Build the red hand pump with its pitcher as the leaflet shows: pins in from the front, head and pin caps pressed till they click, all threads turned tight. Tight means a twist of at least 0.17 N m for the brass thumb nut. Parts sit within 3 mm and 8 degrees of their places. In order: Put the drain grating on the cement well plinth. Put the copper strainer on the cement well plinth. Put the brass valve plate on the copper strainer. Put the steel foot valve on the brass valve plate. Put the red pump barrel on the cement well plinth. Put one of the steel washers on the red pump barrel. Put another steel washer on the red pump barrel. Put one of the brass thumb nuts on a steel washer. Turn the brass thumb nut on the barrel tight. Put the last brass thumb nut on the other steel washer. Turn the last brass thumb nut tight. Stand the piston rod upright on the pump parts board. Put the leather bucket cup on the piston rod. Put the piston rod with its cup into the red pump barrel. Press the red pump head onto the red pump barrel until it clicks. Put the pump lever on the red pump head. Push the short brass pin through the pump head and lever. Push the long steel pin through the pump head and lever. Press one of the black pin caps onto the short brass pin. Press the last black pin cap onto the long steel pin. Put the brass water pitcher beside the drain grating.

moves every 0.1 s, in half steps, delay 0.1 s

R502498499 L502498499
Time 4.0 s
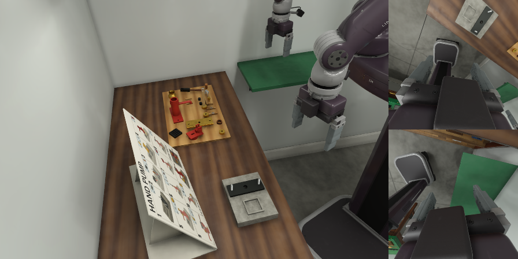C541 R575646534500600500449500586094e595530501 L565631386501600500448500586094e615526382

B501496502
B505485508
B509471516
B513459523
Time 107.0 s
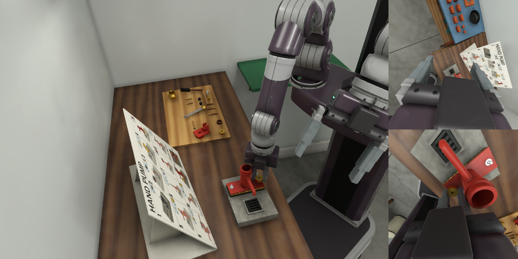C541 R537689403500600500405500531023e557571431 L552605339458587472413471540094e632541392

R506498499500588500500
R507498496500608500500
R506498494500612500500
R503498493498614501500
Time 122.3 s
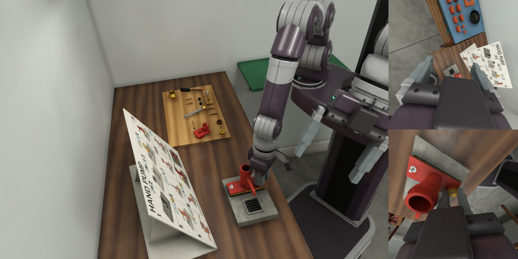C541 R538690400500600500567500574033e558572429 L551606338458587472413471540094e632541392

hold
R501498502500492500500
R503498505500454500500
R504498507500412500500
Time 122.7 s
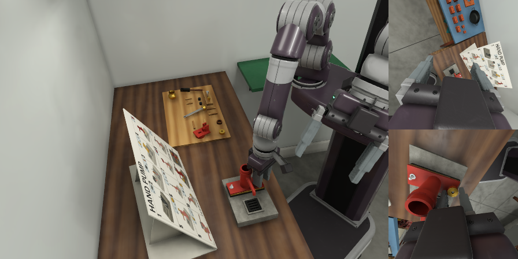C541 R537690399500600500574500567029e558572429 L552605339458587472413471540094e632541392

R505500509500392500500
R503498510500388500500
R501498509500386500500
R499498510500386500500
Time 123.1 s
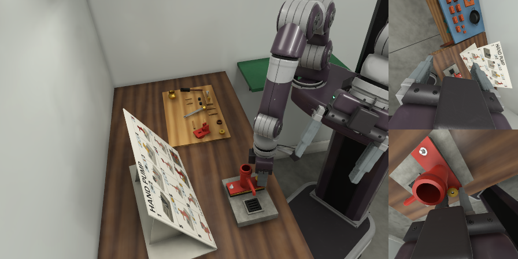C541 R538690401500600500520500598029e558571429 L552605339458587472413471540094e632541392

R499500510500388500500
R498498508500388500500
R494498506501388502500
R494498506501396502471
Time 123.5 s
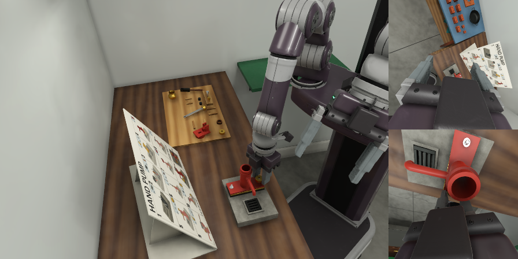C541 R538690403500600500432500573029e557571430 L552606339458587472413471540094e632541392

R498498504500434500500
R501498502500476500500
R501498502500496500500
R501498502500508500500
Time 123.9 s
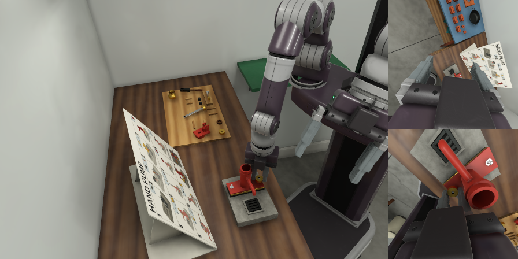C541 R537690403500600500405500531024e557571431 L551606338458587472413471540094e632541392

R504498500500548500500
R506498499500588500500
R507500496500608500500
R506500494500612500500
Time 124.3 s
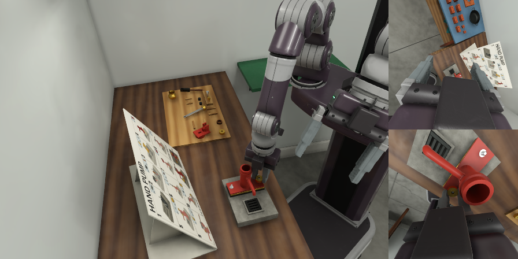C541 R537690403500600500415500552024e557571430 L552605338458587472413471540094e632541392

R505498492500612500500
R503498493500612500500
R500498493500612500500
R500498493498612501500
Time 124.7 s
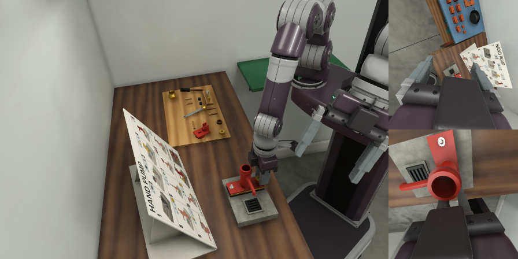C541 R538690402500600500481499598024e558571429 L552606339458587472413471540094e632541392

R499500494498612501500
R497498495498606501510
R498498497498566501505
R500500500498524501500
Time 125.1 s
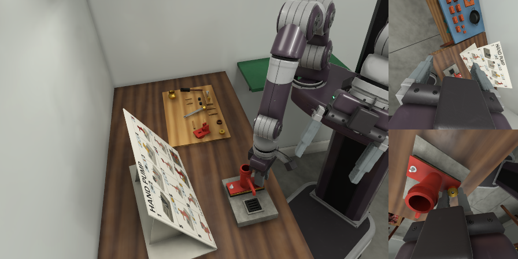C541 R538690400500600501567500574032e558572429 L551606338458587472413471540094e632541392

hold
hold
hold
R503498505500452500500
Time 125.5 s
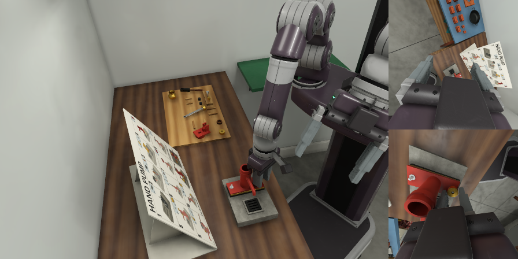C541 R537690400499600500575500567029e558572429 L552605339458587472413471540094e632541392

R505498509500406500500
R505498509500390500500
R502498508500388500500
R501498509500388500500
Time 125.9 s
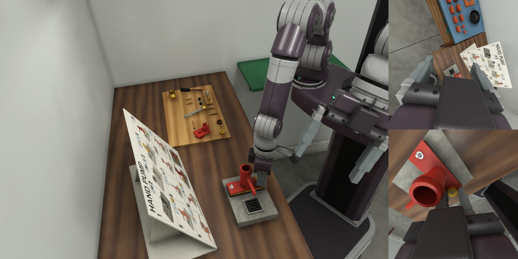C541 R538690401500600500519500598029e558572429 L552605339458587472413471540094e632541392

R501498509500388500500
R498498508500388500500
R496498509500388500500
R495498508501388502500
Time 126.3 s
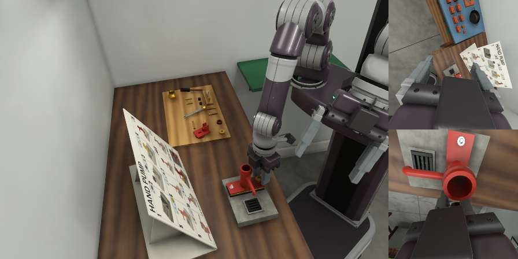C541 R538690402500600500449500586029e558571430 L552606339458587472413471540094e632541392

R494498506501394502471
R498498504500432500500
hold
R501500502
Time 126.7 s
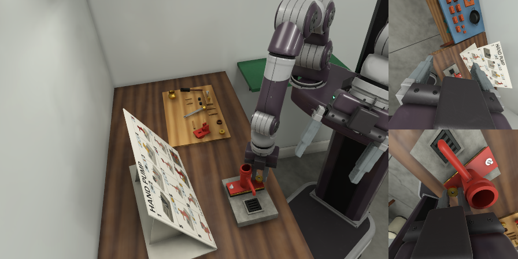C541 R537690403500600500405500532023e557571431 L552605339458587472413471540094e632541392

R503500501500508500500
R504500500500546500500
R508500498500588500500
R507500496500610500500
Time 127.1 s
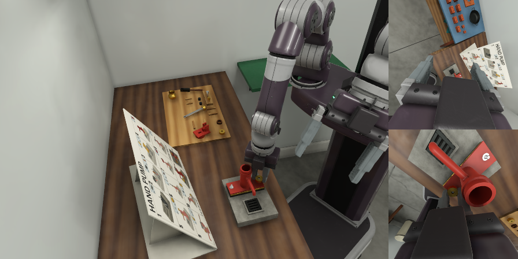C541 R537690403500600500414500552023e557571431 L552605339458587472413471540094e632541392

R506500494500614500500
R505500492499612498500
R503500493499612498500
R500500493499612498500
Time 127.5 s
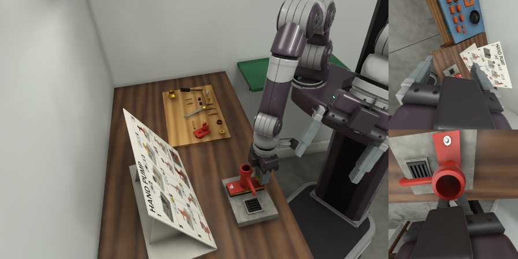C541 R538690402500600500481500598023e558571430 L552605339458587472413471540094e632541392

R500500493500612500500
R499500494498612501500
R497500495498606501510
R498500497498566501506
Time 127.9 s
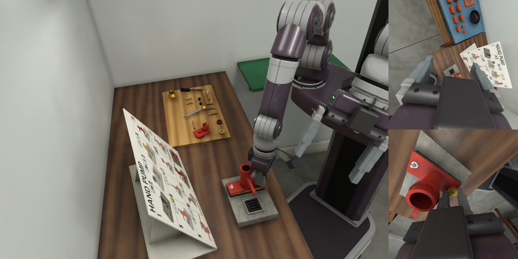C541 R538690400500600501560500580023e558572429 L551606338458587472413471540094e632541392

R500500500498524501500
R501498502
R502498503500492500500
R503498505500452500500
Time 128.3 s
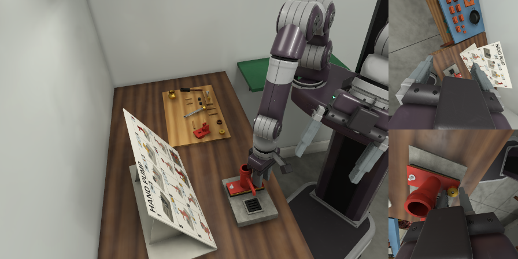C541 R537690400500600500575500566029e558572429 L552605339458587472413471540094e632541392

R506498506500410500500
R504498507500392500500
R502498508500388500500
R501498509500388500500
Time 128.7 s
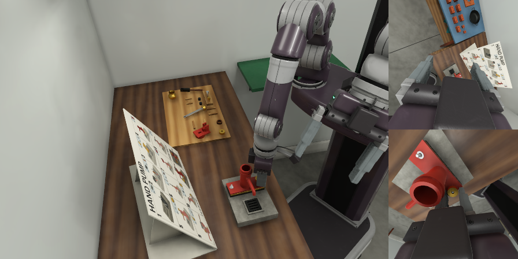C541 R538690401500600500519500598029e558572429 L552605339458587472413471540094e632541392

R499498510500388500500
R499498510500388500500
R498498508500388500500
R495500508500388500500
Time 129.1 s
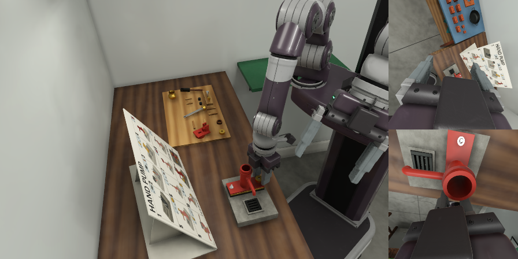C541 R538690402500600500440500580029e558571430 L552605339458587472413471540094e632541392

R494500506501394502471
R498498504501432502500
hold
R501498502
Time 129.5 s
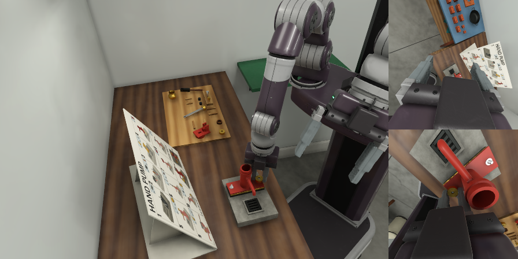C541 R537690403500600500405500531024e557571431 L551606339458587472413471540094e632541392

R503498501500508500500
R504498500500546500500
R508498498500588500500
R507498496500608500500
